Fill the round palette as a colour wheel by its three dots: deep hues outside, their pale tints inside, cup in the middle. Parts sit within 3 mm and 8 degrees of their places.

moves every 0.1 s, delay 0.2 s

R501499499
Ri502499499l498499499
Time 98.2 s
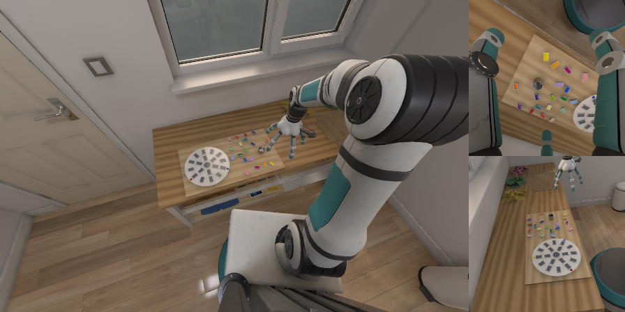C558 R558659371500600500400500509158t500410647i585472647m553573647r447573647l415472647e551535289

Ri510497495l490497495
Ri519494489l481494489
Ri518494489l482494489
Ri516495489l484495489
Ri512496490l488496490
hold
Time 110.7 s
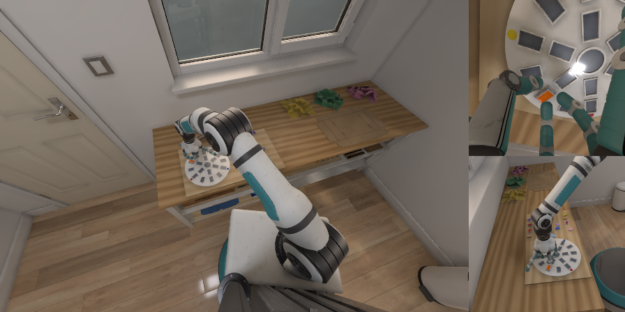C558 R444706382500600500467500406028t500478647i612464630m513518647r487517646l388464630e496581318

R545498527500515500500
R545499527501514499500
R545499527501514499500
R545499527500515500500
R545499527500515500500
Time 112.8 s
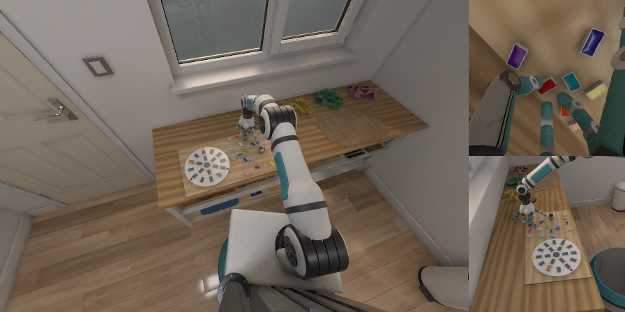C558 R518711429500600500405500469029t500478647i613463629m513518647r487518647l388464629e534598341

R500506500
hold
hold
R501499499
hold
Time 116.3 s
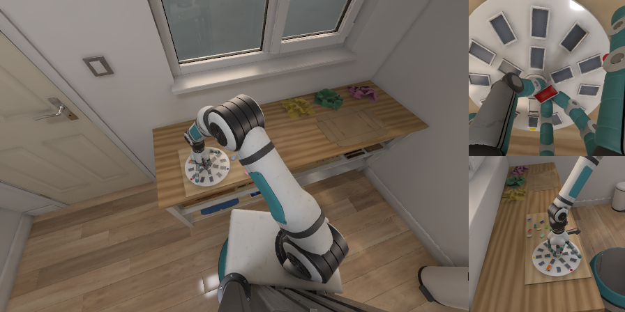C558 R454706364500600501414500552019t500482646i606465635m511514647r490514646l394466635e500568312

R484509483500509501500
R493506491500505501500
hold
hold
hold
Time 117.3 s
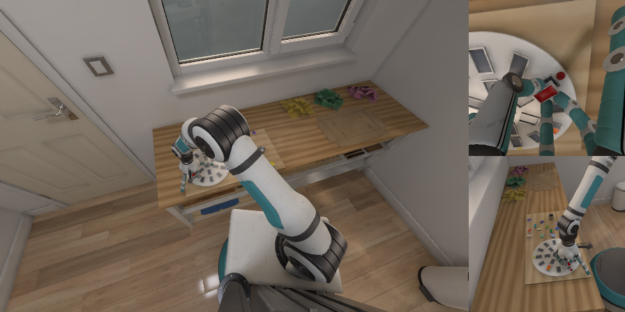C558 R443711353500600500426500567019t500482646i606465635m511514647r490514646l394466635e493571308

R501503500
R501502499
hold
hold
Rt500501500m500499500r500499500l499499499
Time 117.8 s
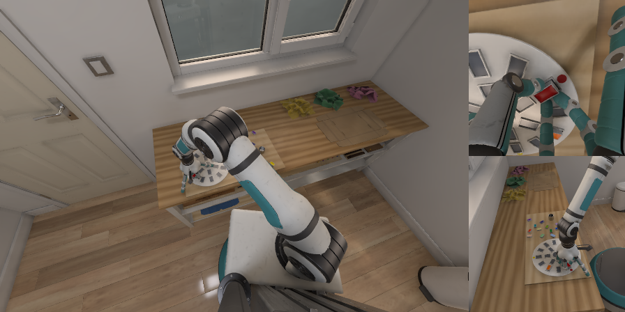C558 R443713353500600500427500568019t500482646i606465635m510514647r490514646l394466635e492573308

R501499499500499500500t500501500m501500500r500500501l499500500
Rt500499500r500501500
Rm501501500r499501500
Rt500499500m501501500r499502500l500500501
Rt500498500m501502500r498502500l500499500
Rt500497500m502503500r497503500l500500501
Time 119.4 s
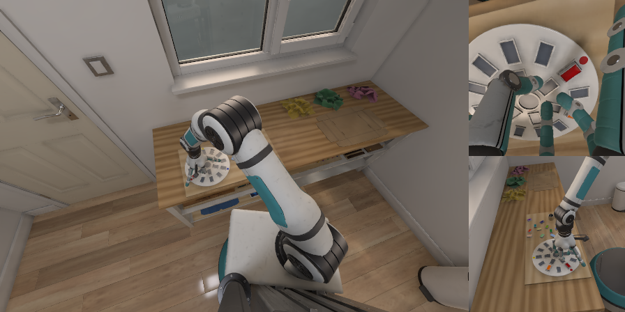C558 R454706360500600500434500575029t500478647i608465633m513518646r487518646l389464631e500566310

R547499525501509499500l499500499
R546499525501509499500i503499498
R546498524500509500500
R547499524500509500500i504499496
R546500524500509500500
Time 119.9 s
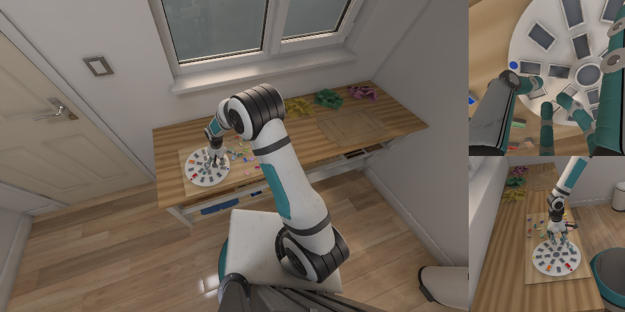C558 R479706374500600500448500586029t500478647i609465633m513518646r487518646l387464629e513564318

R543505523500510499500
R539509521501509499500
R531511516501508500500
R522510511501506500500
R511506505500504499500
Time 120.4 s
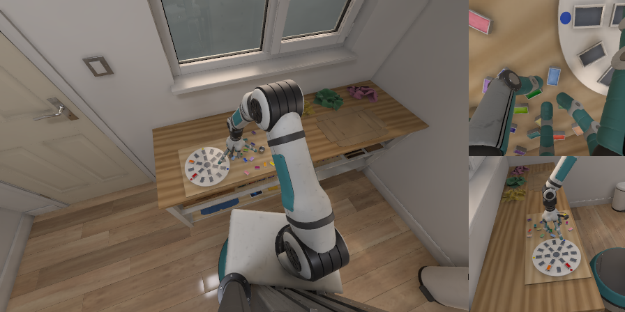C558 R503708387500600500464500593029t500478647i612464629m513518646r487518646l387463629e525567325

hold
hold
hold
R501506499
R500512499
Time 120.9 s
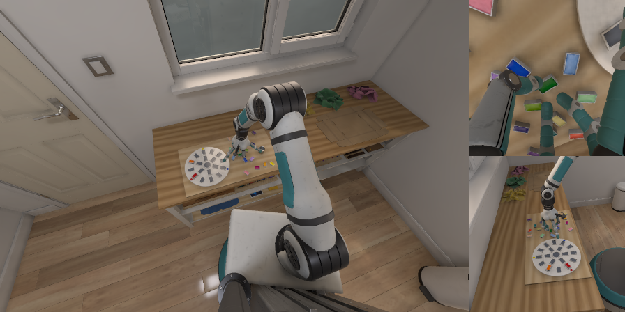C558 R509711390500600500471501596029t500478647i612464629m513518646r487518646l387463629e527570328

R500512499
R500507499
hold
R501500499
hold
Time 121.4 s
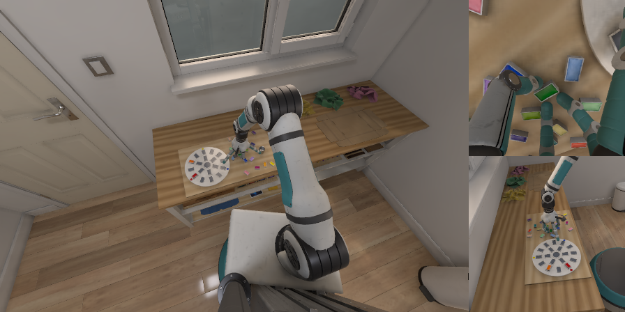C558 R508716390501600500470501596029t500478647i612464629m513518646r487518646l387463629e526573330

hold
Rt500502500m499499500r501499500
Rt500505500m497496500r503496500
Rt500505500
Rt500505500m497496500r503496500
Rt500504500m497496500r503496500
Rt500502499m499498499r501499499l501500501
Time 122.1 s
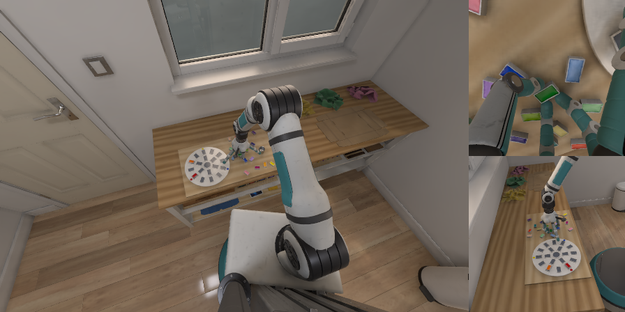C558 R508716390500600500470500596022t500482647i612464629m511516647r489516647l387463629e526573330

R501498499t500502498i497501503l503501503
R501493499i496501504r500499498l504501504
R499486499500499501500i495501504r500499499l503501503
R493481499500495501500i496501503
R485479499500491500500
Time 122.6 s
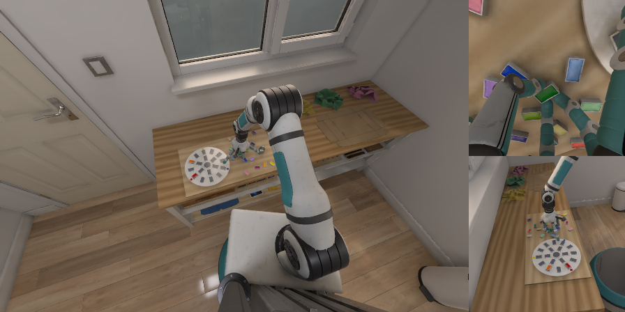C558 R509715390500600500470501596020t500483647i611464631m510514647r490515646l389464631e527572329

R475482499500487500500i498501501
R467486499500485500500
R462492499500484500500
R460497499500484500500
R461502498500484500500
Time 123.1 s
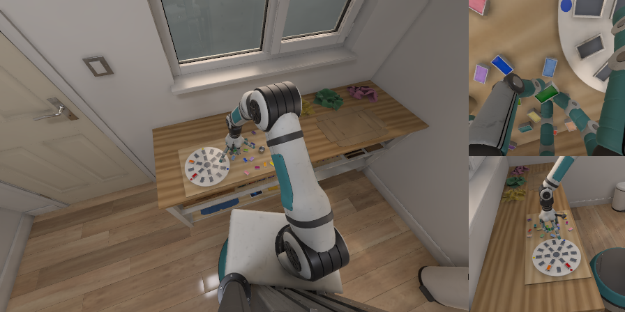C558 R500707390500600500456500590020t500483646i606466635m510515647r490515646l391465632e522568326

R464505498500484501500
R473508498500486501500
R482509499501489500500
R491505499501494500500
hold
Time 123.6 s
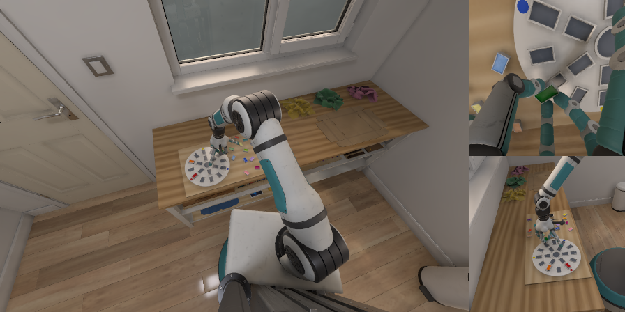C558 R478708389500600499429501571020t500483646i605466635m510515647r490515646l391465632e512574325

R501498499500500501500
R501499499
hold
Rm500498499r499498500l501500501
R500502500500501500500
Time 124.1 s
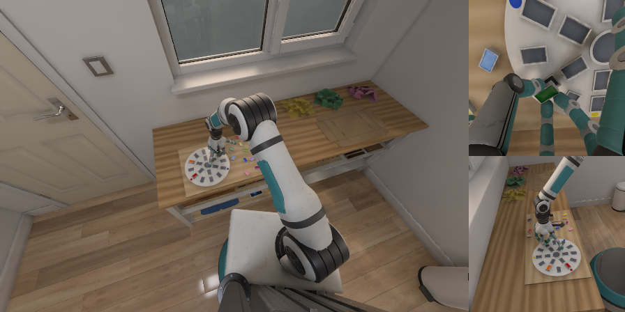C558 R475710389500600500425500567020t500483646i605466635m510515647r490515646l391465632e511576325

R500505500500502500500
R500506499
R501505499
R501503499
R501501499
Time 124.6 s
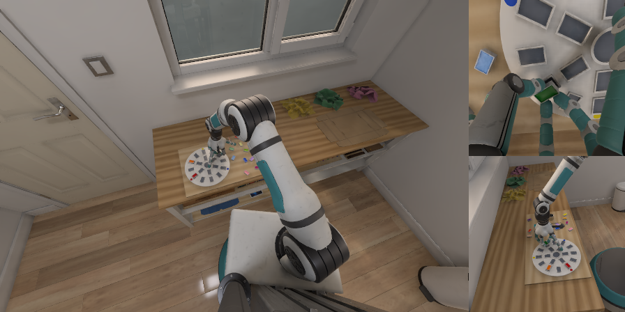C558 R475712390500600500427500568020t500482646i605466635m510514646r488515647l391465633e510578326

hold
hold
Rt500501500m500499500r500499500
Rt500501500m500500501r500499500
Rt500499500m500501500r500501500
Rm501501500r499501500
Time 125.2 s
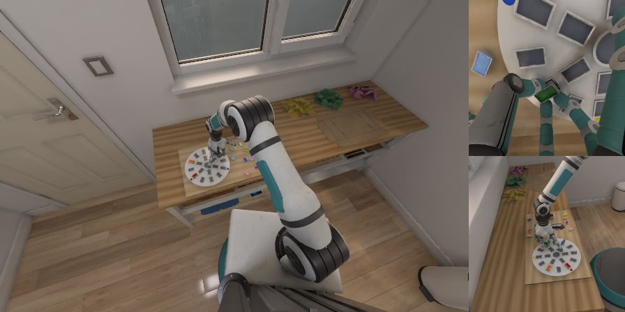C558 R475713390500600500427500568020t500482647i605466635m510514646r489514646l392465633e510578326

Rt500499499m501501499r499502500
Rt500498500r498502500
Rt500497500m502502500r497504500
R501497499i501500499m502502500l499500500
R501491499t500498500i504499497r499502500l498499498
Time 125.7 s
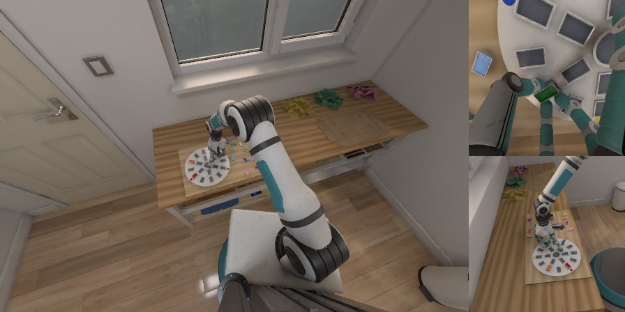C558 R475713390500600500427500568023t500481646i605466635m511516646r488515646l392465633e510578326

R502486500i505498497l497499497
R508483504500503500500i506498496r501500500l496499496
R516483510500507500500
R526488518500511500500i502499498
R534495523500513500500l497499498
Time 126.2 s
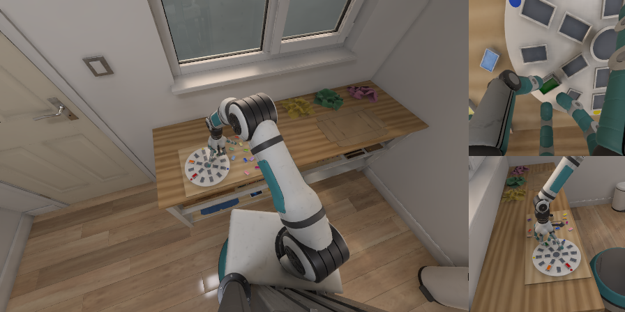C558 R477708390500600500428500569029t500478647i611464631m513518646r486518646l391464633e512575325

R539499526500513500500
R542499528500513500500l496499496
R543499530501513500500l498499498
R543500529501514500500
R541505527500514500500
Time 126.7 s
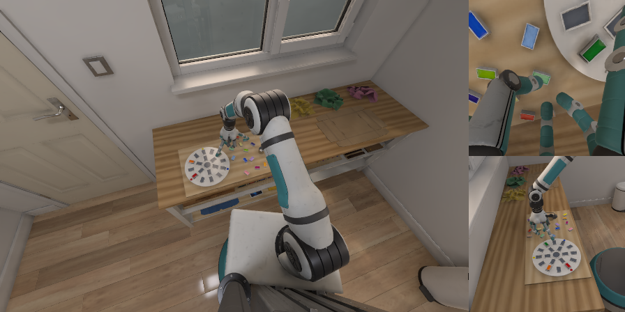C558 R495706403500600499446501584029t500478647i612463630m513518646r487518646l389464631e522577331

R536509525500513500500
R528512519501511499500
R520510512501509499500
R510505505
R503501501
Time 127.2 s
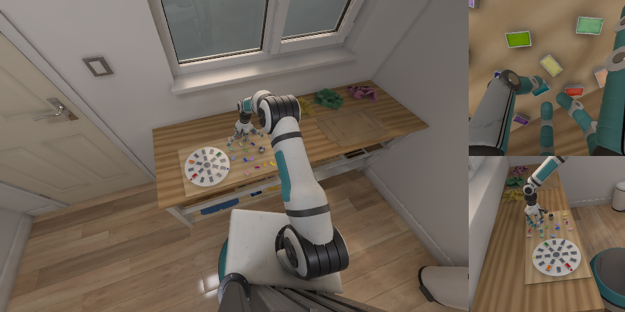C558 R515710418500600500468500595029t500478647i612463630m513518646r487518646l387463629e531586337

hold
hold
R501505499500501500500
R501512499
R500512499500501500500
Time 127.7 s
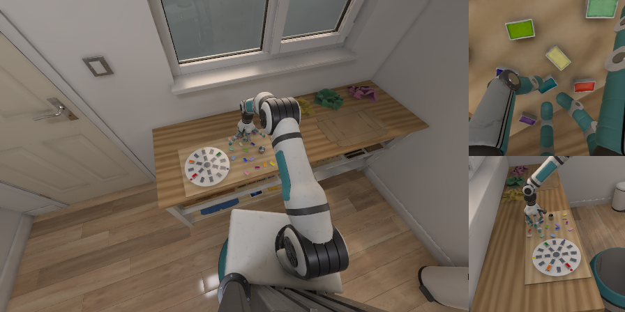C558 R517711420500600500472500596029t500478647i612463630m513518646r487518646l388463629e533588339

R500507499
hold
hold
hold
Rt500504500i501500499m498498500r502498500
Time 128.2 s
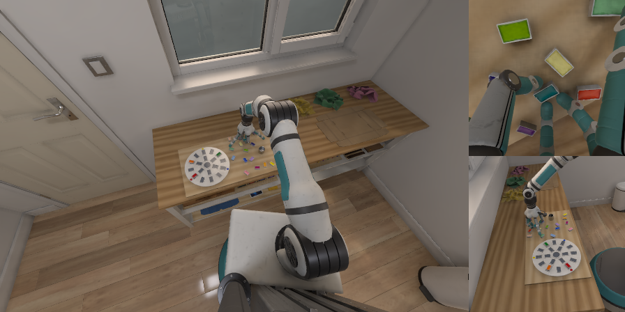C558 R517716419500600500473501596029t500478647i612463630m513518646r487518646l388463629e532592340

Rt500505500m497497500r502497500
Rt500505500m497497500r502497500
Rt500505500m498496500r503496500
Rt500504500m498496500
Rt500500499m501500500r501498500
Rt500503498i501500499m499498499r500499499l502501501
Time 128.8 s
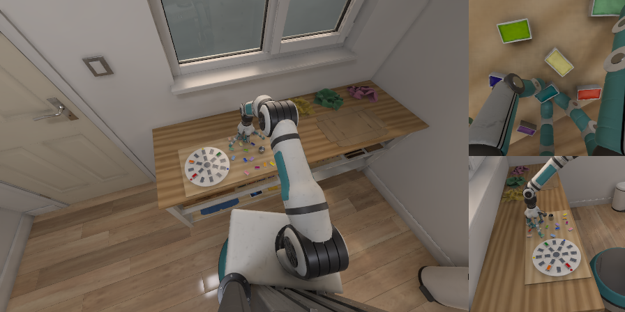C558 R517716420500600500473500596021t500483647i611464631m510515647r489516646l388463629e532592340

Ri499500500l503501503
R501496499t500505499i499500501m498497499r501498499l504502504
R501490499t500504499l504501504
R497483495i501500499l502501502
R491479489
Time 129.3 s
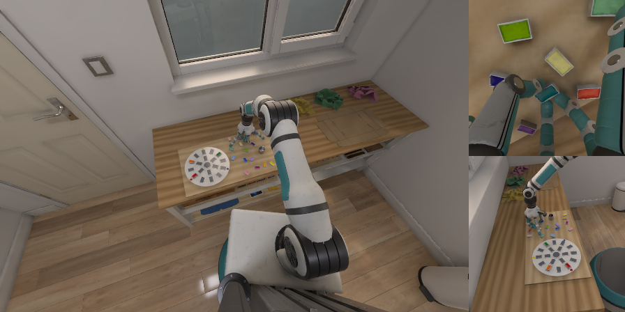C558 R517715419500600500473500596020t500483647i608465634m510515647r489515647l390464632e532591340

R484480480500499500500
R477484471i498501501
R471489464500499500500i497501502
R467494460500499500500
R466498459500498501500
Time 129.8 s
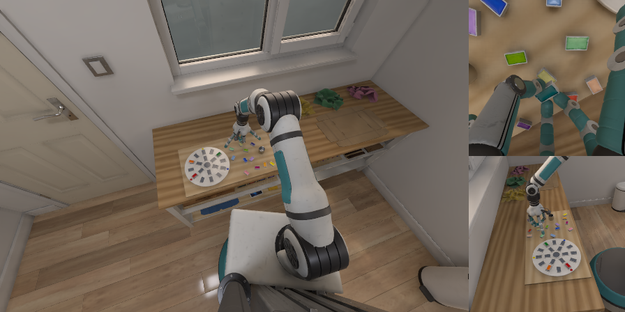C558 R508706410500600500473500596019t500483647i608465633m510515647r489515647l392465633e529580334

R466499459
R467501460499499500500
R469503462499499500500
R475506468
R482509477500499501500
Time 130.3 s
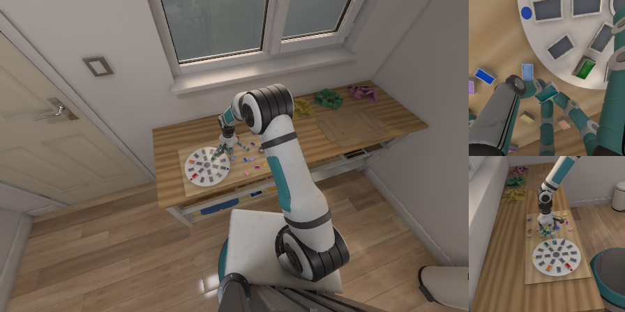C558 R489706388501600500470500595019t500483647i606466634m510515647r489515647l392465633e519569325

R489508485
R496503493500499500500
R500500498
hold
hold
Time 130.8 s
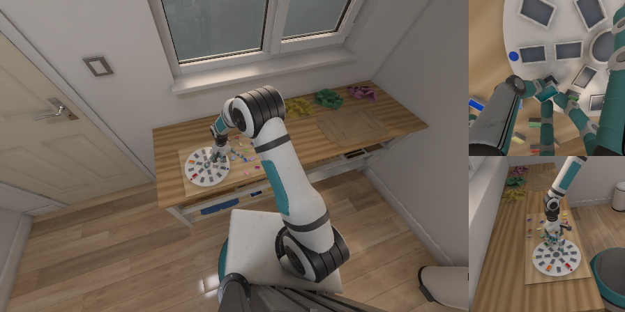C558 R482710379500600500468500595019t500483647i606466634m510515647r489515647l392465633e513568322

R501502499500501500500
R501505499
R501506499500501500500
R501504499
R501503499
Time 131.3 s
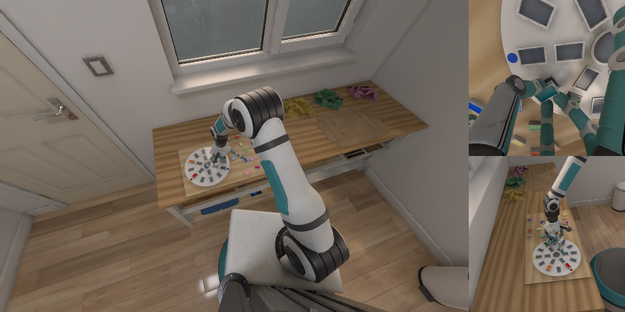C558 R482712379500600500469500595019t500483647i606466634m510515647r489515647l392465633e513570322

hold
R500500499
hold
Ri499500501m500496498r500497499
hold
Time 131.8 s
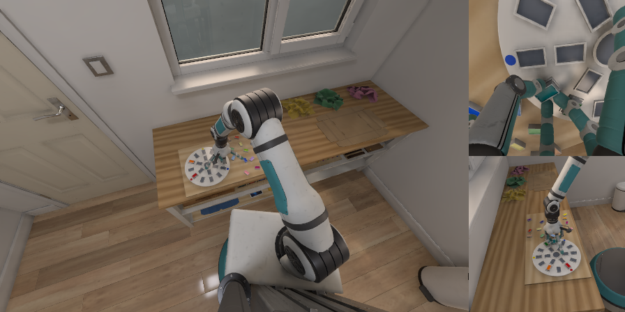C558 R482713379500600500470500595019t500483647i606466634m510515647r489515647l392465633e513571323

Rt500502499m500497499r500498499
Rt500501500i500500499m500499500r500499500
Rt500499500i501500499m500501500r500501500
Ri501500499m500501500
Rr499501500
